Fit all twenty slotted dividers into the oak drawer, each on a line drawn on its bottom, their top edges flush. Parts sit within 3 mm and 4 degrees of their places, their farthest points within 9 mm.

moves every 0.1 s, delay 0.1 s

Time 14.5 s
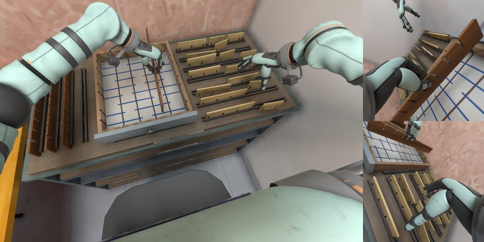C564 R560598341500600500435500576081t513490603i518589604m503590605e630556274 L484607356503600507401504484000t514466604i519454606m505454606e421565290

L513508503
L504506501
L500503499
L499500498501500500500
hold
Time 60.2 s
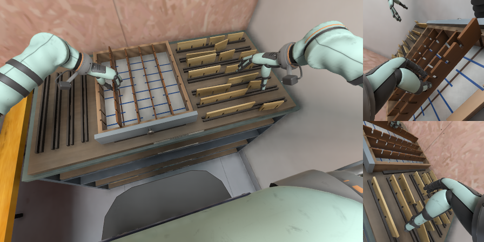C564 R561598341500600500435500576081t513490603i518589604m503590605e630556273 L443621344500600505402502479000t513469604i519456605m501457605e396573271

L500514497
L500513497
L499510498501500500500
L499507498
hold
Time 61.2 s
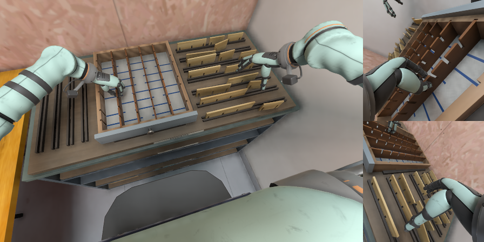C564 R561598342500600500435500576081t513491604i518588605m503588605e629556275 L443628344500600506402502479000t514469604i519456605m501457605e397577271

R507504527501505500500t500512500i500488500m500488500 L500499499t500501500m500499500
R510505535501507500500t500512500i500489500m500488500 L500494499t500501499i500498499m500498499
R512506542500508500500t500512500i500489500m500488500 L499486498t500501500i500498500m500498500
R512507545500509500500t500514500i500488500m500488500 L497475497500499500500t500505500i500494500m500493500
R512507545501509500500t500513500i500489500m500488500 L493466494500497500500t500510500i500489500m500488500e485480496
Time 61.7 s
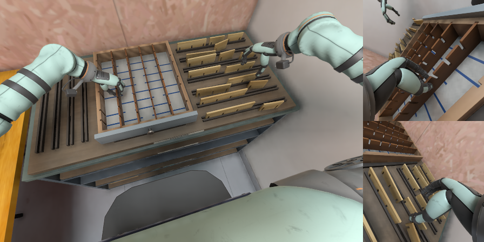C564 R566602361500600499445501583047t513509605i518569606m503569605e624562286 L443625344500600506402502479006t514472604i519453605m501454605e395574270

R512506545502509500500t500503500i500498500m500499500 L484464485500491499500t499507500i499490500m501489500
R512506545501509499500t501515497i500490498m500495499 L475465476499486499500m502493500
R512508545501509499500t500502500i500496500m500496500 L468470471499483499500
R512510545501509499500t500503499i500496499m500497499 L465475469499481498500
R512512543501508499500t501515495i500489497m500493498 L464479467498480498500
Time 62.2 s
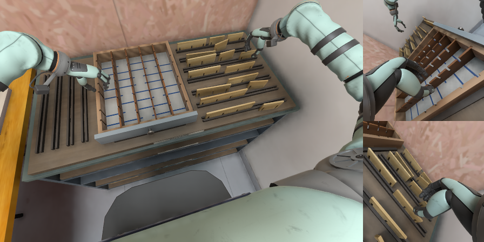C564 R572607384499600499458501591023t513524604i518557605m503560605e614568297 L433609335499600506408502460025t513480604i518442605m503442605e382565259

R511514541502508500500t500502500i500498500m500499500 L463481467498479499500
R510517535502507500500t501509498i500494499m500497500 L463483467498479499500
R508519527501506499500t499490503i500507502m500502501 L463484466498479499500
R505518517501504499500 L463485466498479499500
R503517509 L463485466499480499500
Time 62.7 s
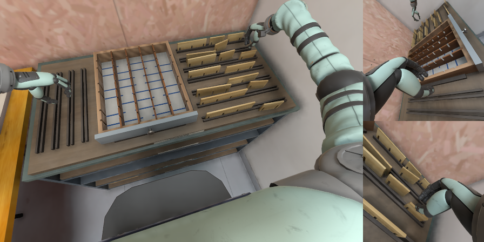C564 R578617406499600499471501596017t513527603i518554605m503557605e595572312 L412598316500600503434502425025t513480604i518442605m503442605e368547227

R502513504501501499500 L463486466499480499500
R501507501t500499500 L464487467498479499500
R501502499 L466488469498480500500
L469489472499483500500
R500499499 L476492477499486500500
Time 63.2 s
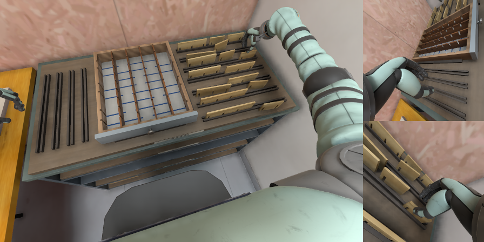C564 R579622408500600500472500596025t512521604i518558605m503558605e592573314 L392591298500600502467501406025t513480604i518442605m503442605e373522206

L482494483499490500500
L486495487499492500500
L489496489499494500500
L494497493
L499498497500499500500
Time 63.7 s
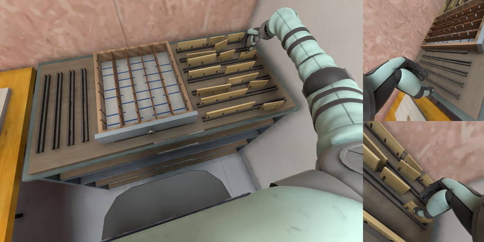C564 R579623408500600500472500596025t512521604i518558605m503558605e592573314 L384589291500600500483500401025t513480604i518442605m503442605e377514202

hold
hold
hold
hold
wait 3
R500503498t500505500i500495500m500496500
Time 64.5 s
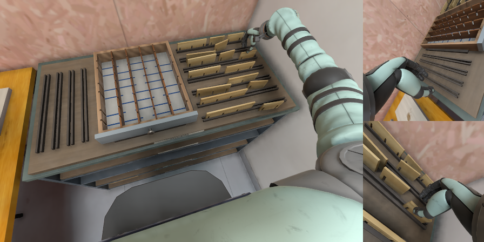C564 R579623408500600500472500596025t512521604i518558605m503558605e592573314 L384589291500600500484500401025t513480604i518442605m503442605e377513202

R500507498
R501510498t500505500i500494500m500496500
R501511499t500504500i500494500m500496500
R500509499t500504500i500494500m500496500
R500506499t500504500i500494500m500496500
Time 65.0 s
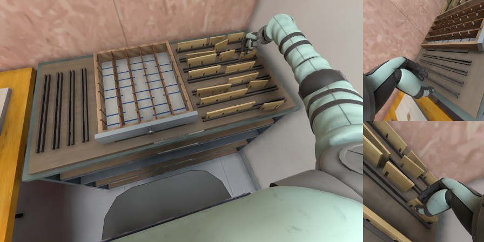C564 R579628408500600500472500596011t513528605i518550606m504552605e590575314 L384589291500600500484500401025t513480604i518442605m503442605e377513202

R500503498t500505500i500494500m500496500
Rt500505500i500494500m500496500
R500499499t500500499i500498499m500495500
Rt500499500m500495500
Rm500495500
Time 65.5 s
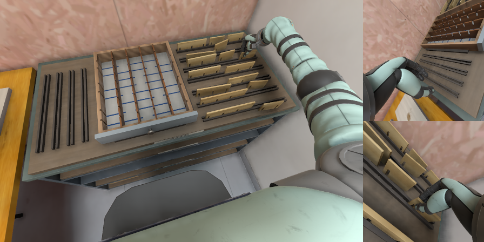C564 R579630408500600500472500596004t512529605i518545606m503546605e590576314 L384589291500600500484500401025t513480604i518442605m503442605e377513202

Rt501506499i499495499m500500499
Rt501515495i499491497m500499498
Rt502521492i499487495m500497497
Rt503520492i499486494m500495497
hold
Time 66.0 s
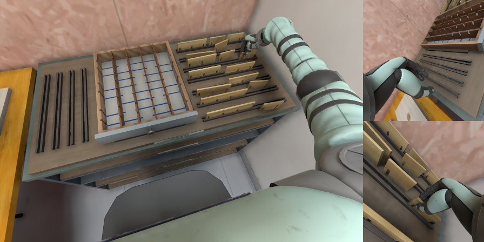C564 R579630408500600500472500596001t513531604i519544606m503545605e590576314 L384589291500600500484500401025t513480604i518442605m503442605e377513202

Ri498489496
hold
Ri496489495
Rt501519492
hold
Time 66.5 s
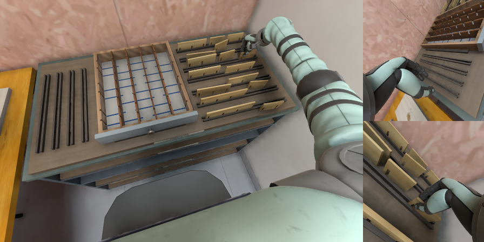C564 R579630408500600500472500596001t513531604i518545606m503545604e590576314 L384589291500600500484500401025t513480604i518442605m503442605e377513202

hold
hold
hold
R501493498500501500500
R501486498500502500500
R500475498
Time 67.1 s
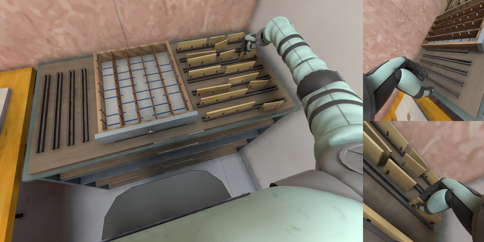C564 R579628408500600500473500596001t513532604i518545606m503546604e591575313 L384589291500600500484500401025t513480604i518442605m503442605e378513202

R500466498
R498463498
R495464496
R483469488
R470476480501500501500
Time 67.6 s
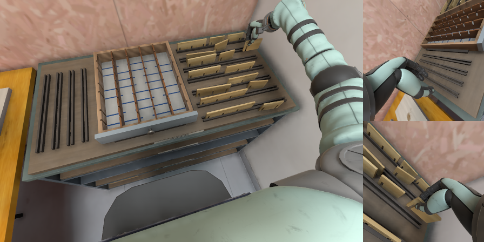C564 R577611407500600500474500596001t513532604i518545606m503546604e598570312 L384589291500600500484500401025t513480604i518442605m503442605e377513202

R460485474
R453491470
R450496469500500500500
R450499468
R450501468500500501500
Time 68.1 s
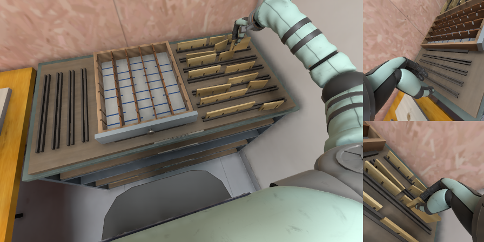C564 R553605392500600502474498597001t513532604i518545606m503546604e601573308 L384589291500600500484500401025t513480604i518442605m503442605e377513202

R450501469501500501500
R450500469
R451500468
R451500468500499501500
R451500469
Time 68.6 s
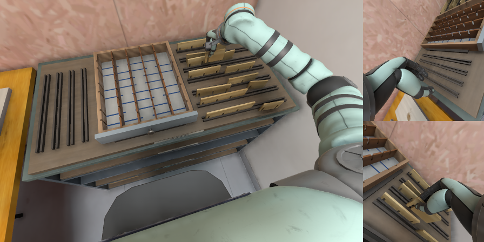C564 R526606375500600503474497597001t513532604i518545606m503546604e592579311 L384589291500600500484500401025t513480604i518442605m503442605e378513202

R451501469501500500500
R452502469
R454503471
R458504474
R467506478500499501500
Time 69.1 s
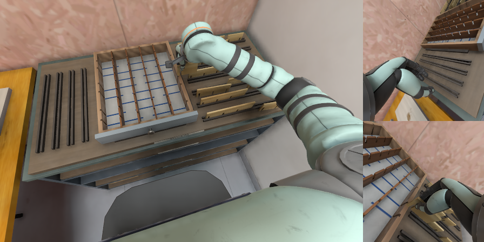C564 R499608359500600505474496596001t513532604i518545606m503546604e574585315 L384589291500600500484500401025t513480604i518442605m503442605e378513202

R476508483 L502498499
R487508490
R495507495
R499504498
R501501499501500500500
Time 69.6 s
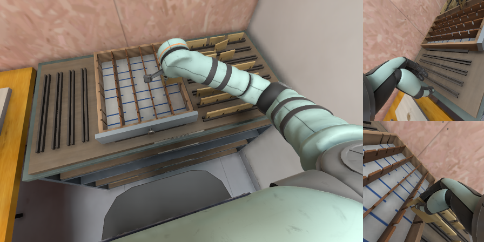C564 R490612353499600505473495596001t513532604i518545606m503546604e568588314 L384589291500600500484500401025t513480604i518442605m503442605e378513202

hold
hold
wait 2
R502498500
hold
R502498500
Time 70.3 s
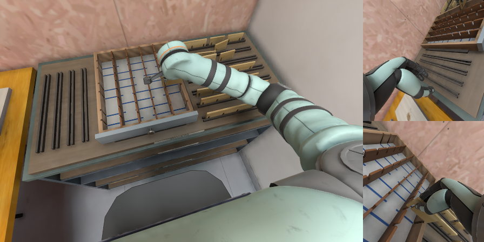C564 R490613353499600505474495596001t513532604i518545606m503546604e568589314 L384589291501600500484500401025t513480604i518442605m503442605e378513202

hold
hold
R501502499500500501500
R500505499499499502500
R500504499
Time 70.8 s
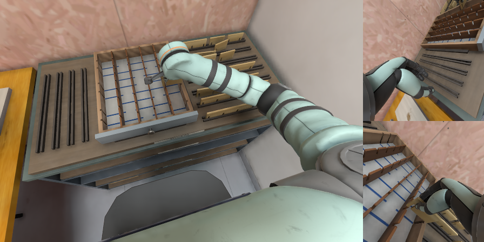C564 R490614353498600505473495596001t513532604i518545606m503546604e569589314 L384589291501600500484500401025t513480604i518442605m503442605e378513202

R501503499500499501500
R501503499
R501503499
R502502499
R503502500
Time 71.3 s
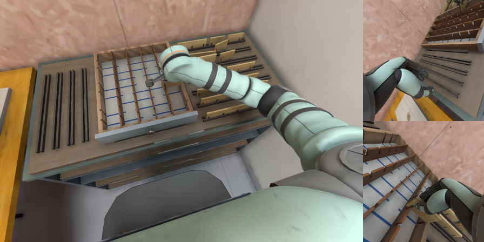C564 R490616353497600505472495596001t513532604i518545606m503546604e570590313 L384589291501600500484500401025t513480604i518442605m503442605e378513202

hold
hold
hold
R501501499
R501504499
R501507499
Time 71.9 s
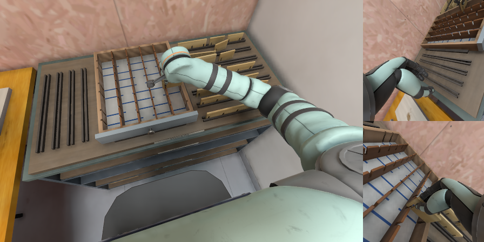C564 R490617353497600505472495596001t513532604i518545606m503546604e570590312 L384589291501600500484500401025t513480604i518442605m503442605e378513202

R501510499
R501511500
R501511500
R501509499
R501507499500500499500
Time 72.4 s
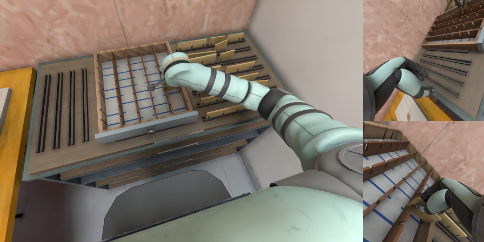C564 R490622353497600505472495596001t513532604i518545606m503546604e570592311 L384589291500600500484500401025t513480604i518442605m503442605e378513202

hold
hold
hold
R501500499t502514495i499491496m500496498
Rt501505499i500497499m500499500
R501499499t500499500i500501500m500501500
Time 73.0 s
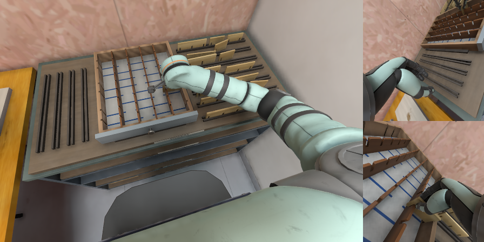C564 R490623353498600505472495596001t513532604i517545606m502546605e570592311 L384589291501600500484500401025t513480604i518442605m503442605e378513202

R501498499t500499500i500501500
R501492499t500498500i500501500m500502500
R501485499t500498500i500502500m500502500
R502485497498500500500t500494500i500507500m500505500
R503488495496500499500i500507499m500505500
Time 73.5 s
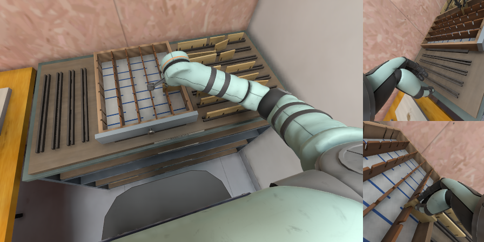C564 R490620353498600504472495596007t512529604i518548606m502549605e570591311 L384589291501600500484500401025t513480604i518442605m503442605e378513202

R505492495495500498500t500496500m501504500
R505497494494500498500
R504501495495500498500
R503503498
R501505499
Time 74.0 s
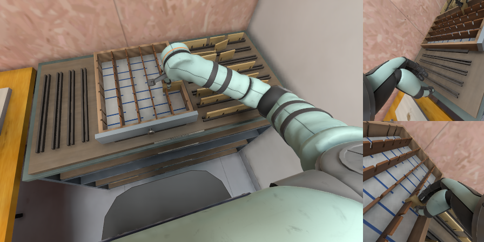C564 R492618350501600495472505596017t512525604i518554605m503554605e569590312 L384589291500600500484500401025t513480604i518442605m503442605e378513202

R501508499
R502510499
R502511499i500500501
R501510500
R501508500i500501501
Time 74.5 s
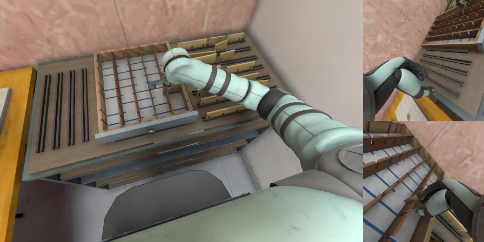C564 R492623351501600496472505596017t512524604i518553605m503554605e570592311 L384589291500600500484500401025t513480604i518442605m503442605e378513202

R502506499
R502504499
Ri500503500
hold
Ri500503501
hold
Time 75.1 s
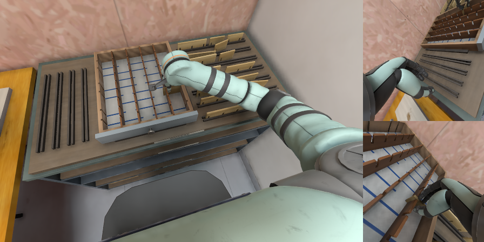C563 R492624351501600496472504596016t512524604i518553605m503554605e570592311 L384589291501600500484500401025t513480604i518442605m503442605e378513203

R502502499t500497500i500508501m500505501
R502496499t500496500i500509501
R503488501i500509501
R510479507i500503500
R520475513i500498500
